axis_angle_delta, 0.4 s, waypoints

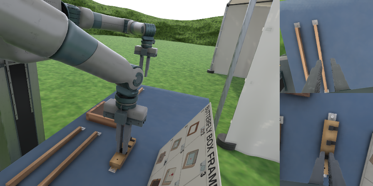R 599 -168 35, 0 0 -100, 100 0 0, 10. L 487 383 149, 0 0 -100, 100 0 0, 23. Base. Camera 769 -613 434, -26 89 -37, 94 32 10

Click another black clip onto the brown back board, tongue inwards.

right position: -0.5 0.5 4.3; rotation: 0.00 -0.05 1.00 3.5; gripper: 0.0
left position: 0.0 0.0 0.0; rotation: 1.00 -0.08 -0.03 0.1
base: 0.0 0.0 0.0
